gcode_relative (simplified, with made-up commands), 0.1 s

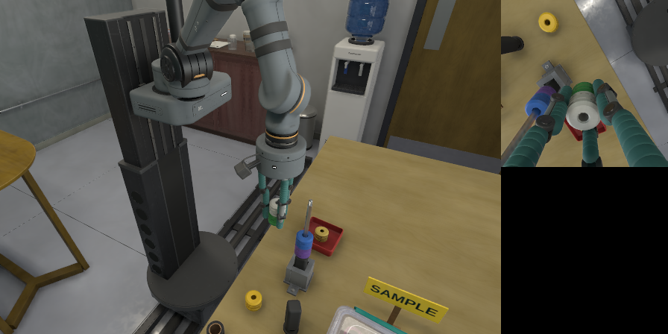R 492 -202 169, 1 0 -100, -98 -17 -1, 36. Camera 675 -681 654, -39 73 -57, 88 47 0

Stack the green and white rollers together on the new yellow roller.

G91 G1 X1.4 Y-23.3 Z0.2 A0.0 B0.0 C0.0 S31.2
